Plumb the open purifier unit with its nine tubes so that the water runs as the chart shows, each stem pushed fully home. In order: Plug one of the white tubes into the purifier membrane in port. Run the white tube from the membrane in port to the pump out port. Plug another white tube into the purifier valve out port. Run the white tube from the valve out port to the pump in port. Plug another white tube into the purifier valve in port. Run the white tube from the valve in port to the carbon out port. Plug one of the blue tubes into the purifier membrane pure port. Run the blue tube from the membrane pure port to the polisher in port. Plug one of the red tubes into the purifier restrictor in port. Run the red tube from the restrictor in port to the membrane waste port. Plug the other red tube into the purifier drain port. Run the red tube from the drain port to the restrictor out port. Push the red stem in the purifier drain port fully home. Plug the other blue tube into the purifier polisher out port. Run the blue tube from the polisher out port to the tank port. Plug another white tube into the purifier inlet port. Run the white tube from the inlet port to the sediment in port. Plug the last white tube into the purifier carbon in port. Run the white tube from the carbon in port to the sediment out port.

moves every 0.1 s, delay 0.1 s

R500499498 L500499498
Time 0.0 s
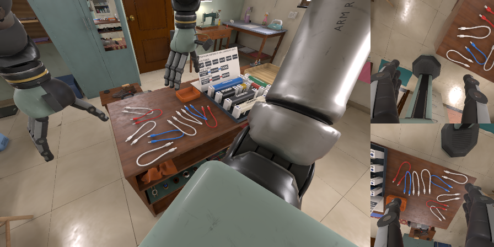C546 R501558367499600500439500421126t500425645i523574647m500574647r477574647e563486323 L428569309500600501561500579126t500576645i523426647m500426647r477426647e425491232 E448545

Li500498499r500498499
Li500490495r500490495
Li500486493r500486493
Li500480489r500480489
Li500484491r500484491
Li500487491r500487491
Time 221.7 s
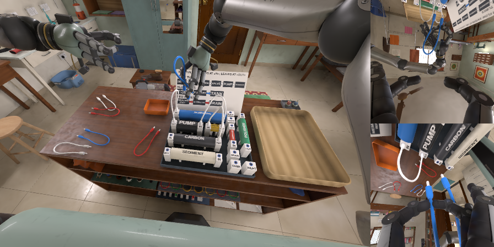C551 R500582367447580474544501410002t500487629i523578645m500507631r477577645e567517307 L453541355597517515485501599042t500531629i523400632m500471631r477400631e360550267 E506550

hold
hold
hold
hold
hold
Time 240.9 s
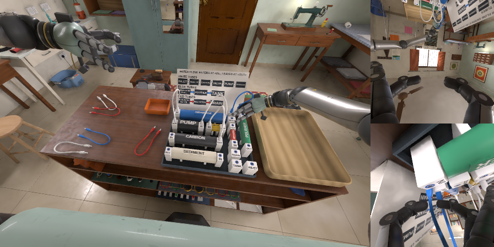C551 R577639390425560529452481414011t500484629i523603629m500513630r477603629e617562293 L453540355597517515485501599042t500531629i523400632m500471631r477400631e361549268 E506550

Rt500503500m500495500
Rt500504499m500495500
Rt500504499m500495500
Rt500504499m500495500
Rt500504500m500495500
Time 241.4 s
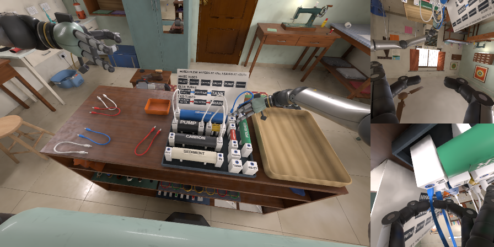C551 R577639390425560529452481414003t500487630i523603629m500508631r477603629e617562293 L453540355597517515485501599042t500531629i523400632m500471631r477400631e361549268 E506550

Rt500505499m500494499
Rt500502498m500496498
Rt500507496i500496503m500490494r500496503
Rt500510493i500494505m500485490r500494505
R500496498500500499500t500512492i500494505m500483488r500494505
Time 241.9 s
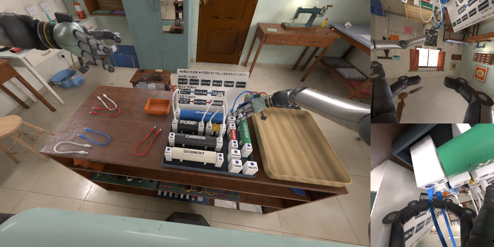C551 R577639389425560529452481414000t500488630i523599632m500506631r477599632e618562293 L453540355597517515485501599042t500531629i523400632m500471631r477400631e361549268 E506550

R499487498500499497500i500494505m500484489r500494505
R497478499500498494500t500511493i500494505r500494505
R495473499500497490500i500493505r500493505
R495472498500497487500i500493504r500493504
R498473497499498486500i500494504r500493504
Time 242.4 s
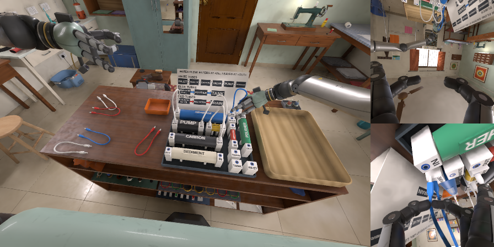C551 R575627389435572526453489413000t500488630i523589640m500506631r477589639e618550293 L453540355597517515485501599042t500531629i523400632m500471631r477400631e361549268 E506550

R504477494499501488500i500493504r500493504
R513483489499507492500i500493504r500493504
R521490484499512495500i500495503r500493504
R527493482499516498500i500496502e525494473
R524496484500515500500r500496502e521496475
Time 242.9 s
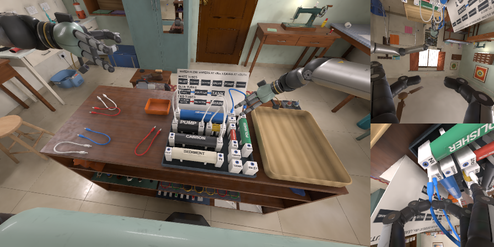C551 R583621384449579534438493422000t500488630i523582644m500506631r477581644e626541284 L453540355597517515485501599042t500531629i523400632m500471631r477400631e361549268 E506550

R513498491e510499488
R503500497500502500500i500498500
Ri500498500
Ri500498501r500499500
hold
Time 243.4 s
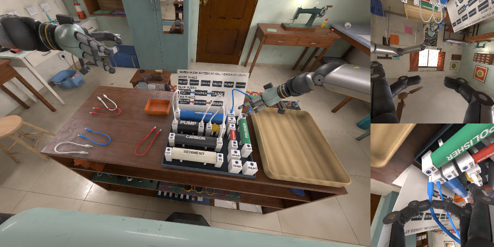C551 R587622382451579538432493427000t500488630i523579645m500506631r477578645e629541280 L453541355597517515485501599042t500531629i523400632m500471631r477400631e361550267 E506550

hold
R501498498
R500498498i500499500
hold
hold
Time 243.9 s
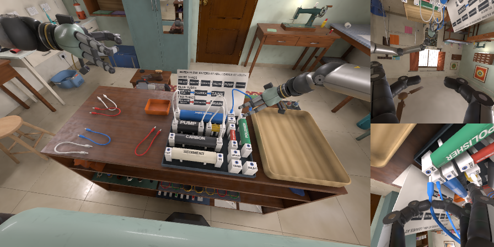C551 R587622382451579538432493427000t500488630i523577645m500506631r477578645e629541280 L453541355597517515485501599042t500531629i523400632m500471631r477400631e361550268 E506550

hold
R499503500506496503500
R497508501512493505500
R497510501513492505500
R496509501512493504500
R496510501509495504500
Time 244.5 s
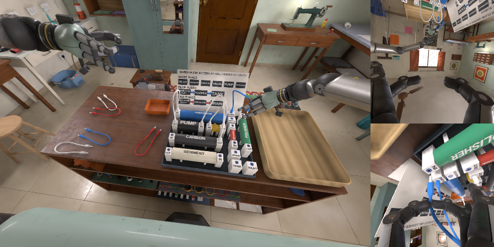C551 R585625383442568545441503419000t500488630i523577645m500506631r477578645e632547277 L453541355597517515485501599042t500531629i523400632m500471631r477400631e361550268 E506550

R496509501506497503500
R498505501504498501500
hold
hold
hold
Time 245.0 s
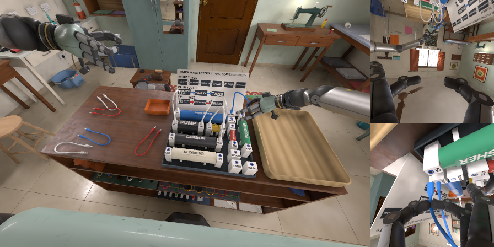C551 R584628384439564547444507418000t500489630i523577645m500506631r477578645e632550277 L453541355597517515485501599042t500531629i523400632m500471631r477400631e361550268 E506550

hold
hold
R500499500
R499500500
hold
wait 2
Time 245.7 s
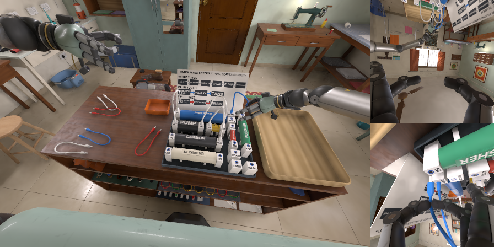C551 R584629384439564547444507418000t500489630i523577645m500506631r477578645e632551278 L453541355597517515485501599042t500531629i523400632m500471631r477400631e361550268 E506550

R501501498
R501503498
R500505499
R498504500
R498503501
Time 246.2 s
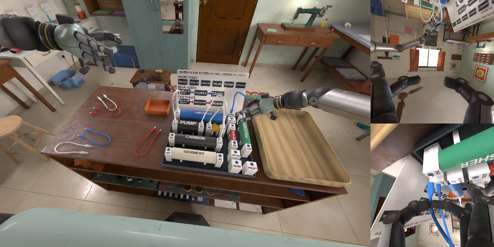C551 R583631384439564546444506418000t500489630i523577645m500506631r477578645e632552278 L453541355597517515485501599042t500531629i523400632m500471631r477400631e361550268 E506550

R498502501
R498503500
R499503499
R501502497498499496500
R503502496496499493500
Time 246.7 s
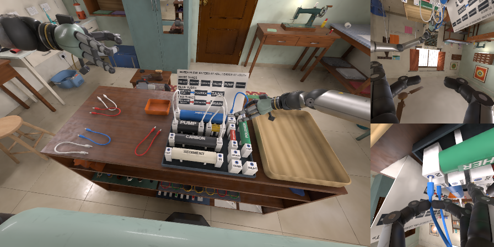C551 R583632384441567545445507417000t500489630i523577645m500506630r477578645e631552280 L453541355597517515485501599042t500531629i523400632m500471631r477400631e361550268 E506550

R503502497495499492500
R503503497495499492500
R502505497496500494500
R502508497
R502507497
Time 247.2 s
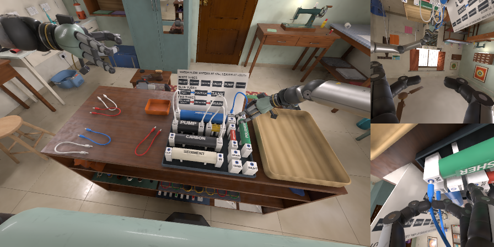C551 R584634384448575540446507416000t500489629i523577645m500506630r477578645e628548283 L453541355597517515485501599042t500531629i523400632m500471631r477400631e361550268 E506550

hold
R501503498
hold
hold
R501504498
R502506497m500485491
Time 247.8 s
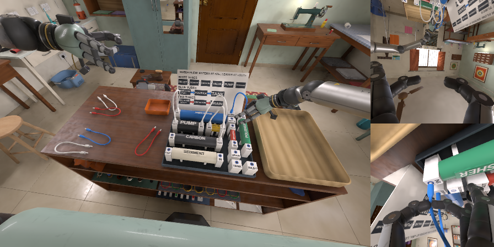C551 R584635384448575540446507416000t500489629i523577645m500506630r477578645e628548283 L453541355597517515485501599042t500531629i523400632m500471631r477400631e361550268 E506550

R502509496
R503513495
R503515495
R503517495499500500500
R503517496
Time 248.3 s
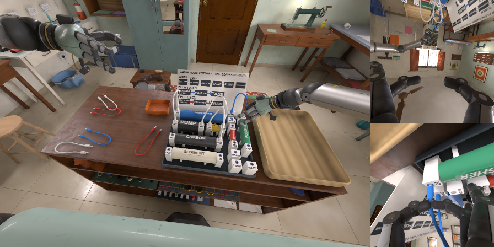C551 R584636384447574541446509416000t500489628i523577645m500505629r477578645e629550284 L453541356597517515485501599042t500531629i523400632m500471631r477400631e361550269 E506550

R502518496
R502518496
R501516497
R501516496
R500517496
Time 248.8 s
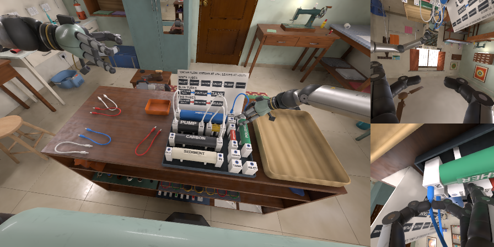C551 R584638385448574541446509416000t500489628i523577645m500506628r477578645e628551285 L453541356597517515485501599042t500531629i523400632m500471631r477400631e362550269 E506550

hold
R501516496
R502511496t500510496
R502505497
R502505497
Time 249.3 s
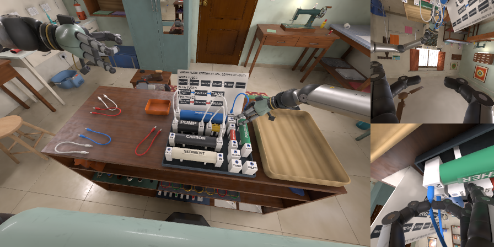C551 R584637385448575541446508416000t500488628i523577645m500506629r477578645e628550285 L453541356597517515485501599042t500531629i523400632m500471631r477400631e361550269 E506550

hold
hold
hold
R501500497
R502494497e500493500
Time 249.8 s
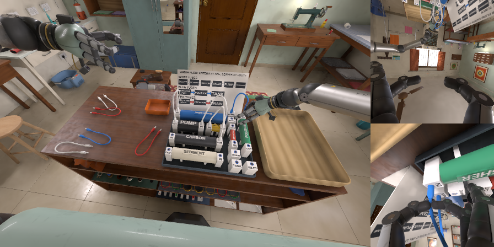C551 R584636384448575540446508416000t500488629i523577645m500505629r477578645e628549284 L453541356597517515485501599042t500531629i523400632m500471631r477400631e361550268 E506550

R501495498
Rt500511494
hold
hold
hold
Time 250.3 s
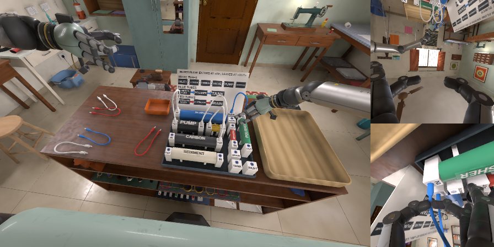C551 R584635384448575540446507416000t500488630i523577645m500505630r477578645e628548283 L453541355597517515485501599042t500531629i523400632m500471631r477400631e361550268 E506550

Rt500511493m500485490
Rt500509494i500503499m500487492r500502499 Lt500496500i500497498m500504500r500498498
Rt500502496i500512494m500498496r500512494 Lt500494500m500505500
Rt500493499i500519489m500510500r500517490 Lm500505500
Rt500490499i500518488m500514500r500520487 Lt500496500m500505500
Rt500490500i500513491m500515500r500514490 Lt500497500m500505500r500497497
Ri500509493m500509501r500510492
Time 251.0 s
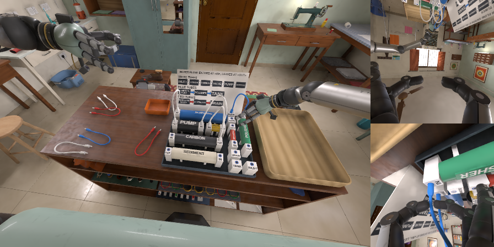C551 R584635384448575540446507416018t500481629i523597634m500517630r477598633e628548283 L453541355597517515485501599030t500525629i523398629m500478631r477401632e361550268 E506550

Rt500497500m500503500 Lt500497500
Lt500501499
Ri500501499 Lt500499498i500502502m500505498r500497498
Lt500500499i500499500m500501500r500496497
R505497495 L501501498504501502500t500499500m500501500
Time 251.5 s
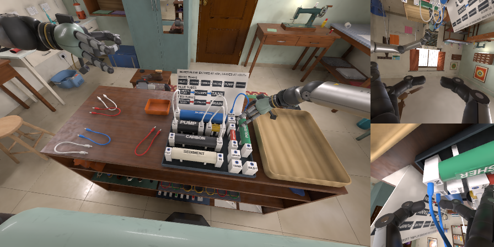C551 R584635384448575540446507416025t500478629i523601630m500520630r477603629e628548283 L453541355597517515485501599024t500524628i523398630m500482630r477399631e361550268 E506550

R512494490 L503504498511501505500t500498501m500498501
R517488486 L504506498516501507500
R519483485 L504507498517502508500r500498498
R518474486i500502498e510494484 L504507498517502508500t500499500
R515467487e509492484 L504507499517502508500
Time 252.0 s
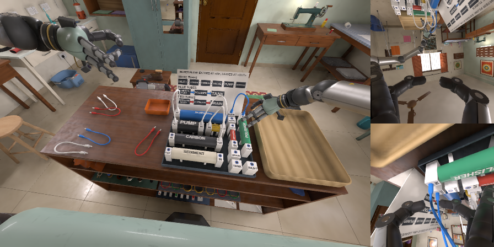C551 R592627377448575540446507416025t500478629i523601630m500520630r477603629e633545275 L454544355595525517490473596024t500522629i523398630m500481631r477399631e361549268 E506550

R514459489 L503508499517502508500
R512453491499500500500 L503507498517502507500
R510449491 L503507498517502507500
R510448492499499500500 L503507498517502508500
R507450491 L504508498517502508500
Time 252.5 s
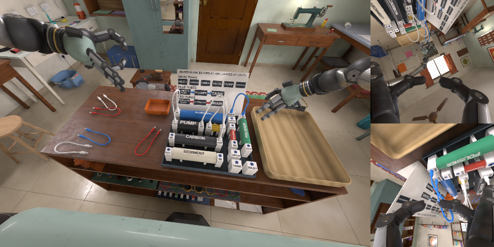C551 R598605373447575540446507416025t500478629i523601631m500520630r477603629e637536266 L456548355592532522499445584024t500522629i523398630m500481631r477399631e361548268 E506550

R503452491498500500500 L504508499517502508500
R493459488e497482496 L503507499517502508500
R479469485498499500500e498485495 L503507498516502508500
R467478482497499500500e498490497 L503507498516503509500
R457485481496499501500e498493499 L503507498516504510500
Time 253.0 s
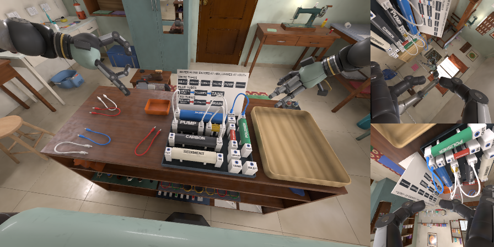C551 R591583366447576537447503415025t500478629i523601631m500520630r477603629e637528262 L458554356587539530515421560024t500522629i523398630m500481631r477399631e361548267 E506550

R452488480496499501500 L504507499515505510500
R451489479496499501500 L504507499514506510500
R451489478496498501500 L504507499515506510500
R451489478497498501500 L504507498515505510500
R451489478497499501500 L503507498515505510500
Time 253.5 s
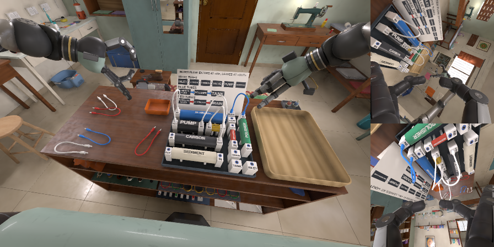C551 R565577355445578530448497414025t500478629i523601631m500520630r477603629e636525263 L460558356582546533536413533024t500522629i523398630m500481631r477399631e361547269 E506550

R452489479496499501500e490488511 L503507498515505511500
R463492484497499501500 L504508499515505511500
R483496492 L504508499515505510500
L505507498514505510500
R502499499 L505507498514505510500
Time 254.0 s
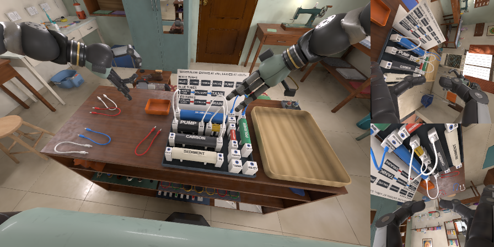C551 R549573348444579527449493414025t500478629i523601631m500520630r477603629e633521266 L462562356576552539553416507024t500522629i523398630m500481631r477399631e362547270 E506550

L505507498514506511500
L504508498514506511500
L504507498513507511500
L503507499512508512500
L504507499512508513500e505492509
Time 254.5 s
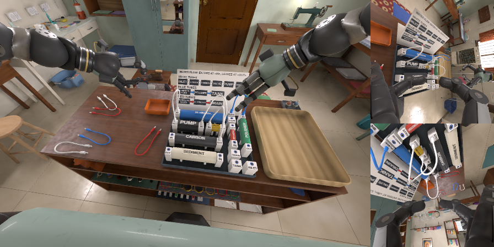C551 R549573349444579526449493414025t500478629i523601631m500520630r477603629e633522266 L464567356569558543570433477024t500522629i523398630m500481631r477399631e363546273 E506550

L505507499512508513500e504493509
L504507498511508512500
L504508498511508512500
L503507499512508513500
L504507498512508513500
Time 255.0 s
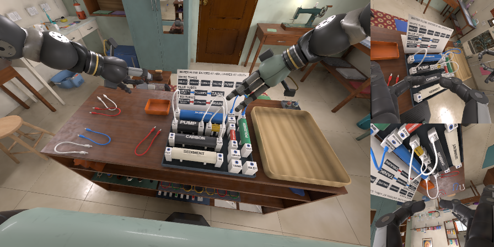C551 R549574349444578526449493414025t500478629i523601631m500520630r477603629e633522266 L465572356562563546578456455024t500522629i523398630m500481631r477399631e365544277 E506550

L504507498511508512500
R500499498 L504507498511508512500
L504508498512508513500
L504508498512508513500
L503505499509506509500
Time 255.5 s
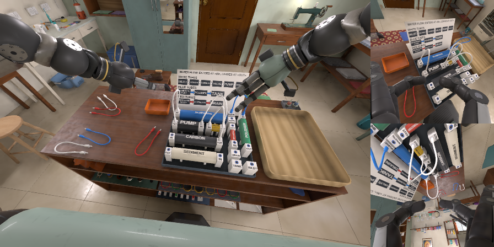C551 R549574348444579526449493414025t500478629i523601631m500520630r477603629e633522266 L467577356553567552576491435024t500522629i523398630m500481631r477399631e367543281 E506550

L501502499
L500500499501500501500
hold
hold
hold
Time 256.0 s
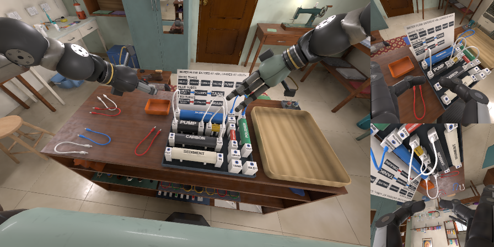C551 R549574348444578526449493414025t500478629i523601631m500520630r477603629e633522266 L468577356552567554575496433024t500522629i523398630m500481631r477399631e367542281 E506550

hold
L499499499
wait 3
B500500505
B500500518
B501500536
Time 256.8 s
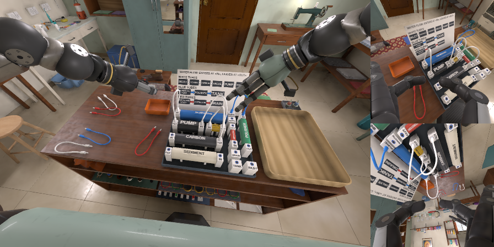C551 R549574348444578526449493414025t500478629i523601631m500520630r477603629e632522267 L467577356551567554575496433024t500522629i523398630m500481631r477399631e366543280 E506550

B501499550
B501499556
B501500553
B501500544
B500500528
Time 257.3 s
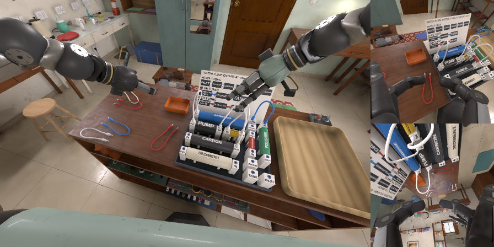C551 R549574348444579526449493414025t500478629i523601631m500520630r477603629e633522266 L467577356552567554575496433024t500522629i523398630m500481631r477399631e368543281 E506550

hold
hold
L502499499
hold
hold
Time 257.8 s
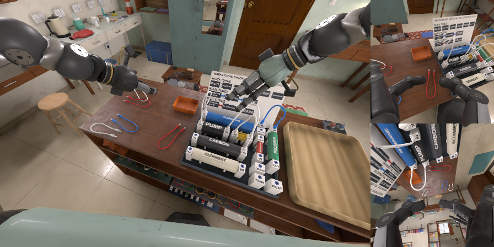C551 R549574348444578526449493414025t500478629i523601631m500520630r477603629e632522266 L467577356552567554575496433024t500522629i523398630m500481631r477399631e367543281 E506550

hold
hold
hold
L503517501495500505500
L505535505490500510500
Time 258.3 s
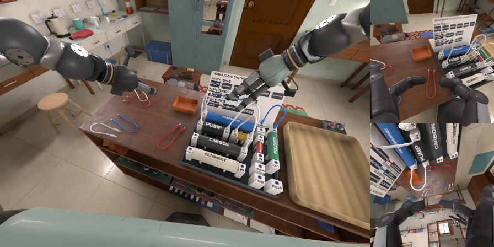C551 R549573348444578527449493414025t500478629i523601631m500520630r477603629e633522266 L468580356550570551575496434024t500522629i523398630m500481631r477399631e369542284 E506550

L506542507488500512500
L506542506488500512500
L506542505488500512500
L505541504488500512500e532498533
L505541505489500512500
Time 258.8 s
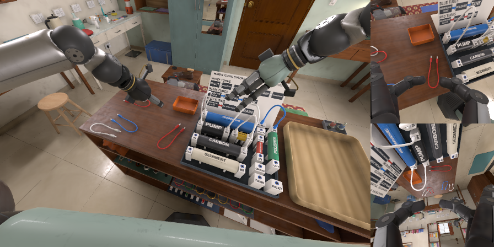C551 R549574348444579526449493414025t500478629i523601631m500520630r477603629e633522266 L470602359534587534575497434024t500522629i523398630m500481631r477399631e383542302 E506550

L506541506489500512500e538498531
L506542505488499512500e542490529
L505541506488499512500e546487527
L505542506489500512500e551490526
L505538505490500511500e549501523
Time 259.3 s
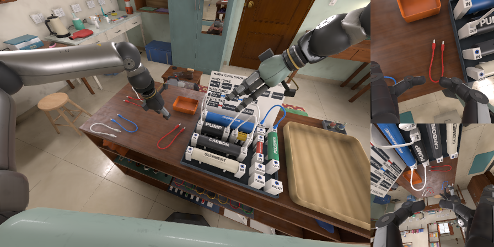C551 R549574348444579526449493414025t500478629i523601631m500520630r477603629e633522266 L473628363511599511576498435024t500522629i523398630m500481631r477399631e406538317 E506550

L502523503494500507500e532504514
L500507500e512503505
hold
hold
L499499499500500500500
